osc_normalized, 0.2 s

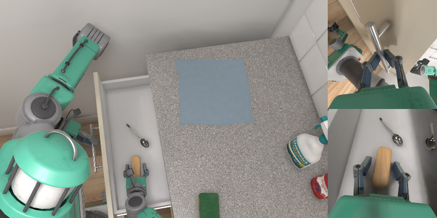R 256 193 25, 7 77 -63, 100 -9 0, 54. L 106 320 33, 71 -44 -55, 61 0 79, 9. Camera 280 -65 1289, 9 36 -93, 98 -18 3

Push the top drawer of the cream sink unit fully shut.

[-0.011, 0.000, 0.157, 0.000, 0.000, 0.000, 0.07, 0.000, 0.000, 0.000, 0.000, 0.000, 0.000, 1.00]
